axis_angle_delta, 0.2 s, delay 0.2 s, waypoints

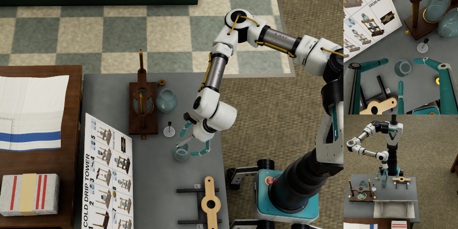R 536 -8 119, 40 7 -91, -70 -62 -36, 82, tips 0 -48 200, 41 24 199, -41 24 199. Camera 561 590 1614, 2 -44 -90, -99 -10 3

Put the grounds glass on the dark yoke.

position: -0.1 0.1 -4.4; gripper: 8.2; thumb: 0.0 0.0 0.0; index: 0.0 0.0 0.0; middle: 0.0 0.0 0.0
